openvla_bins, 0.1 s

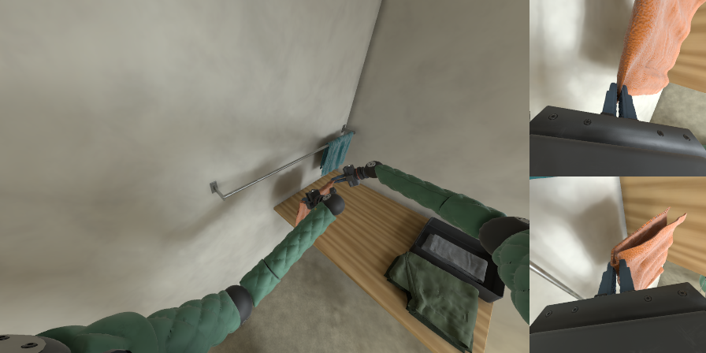R 404 22 1026, -71 27 64, 42 91 8, 8. L 205 123 898, -31 6 95, 41 91 8, 6. Base. Head 9 37. Camera 1705, -1 -79 -61

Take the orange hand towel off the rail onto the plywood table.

128 128 128 128 128 128 17 128 128 128 128 128 128 11 128 128 128 128 128
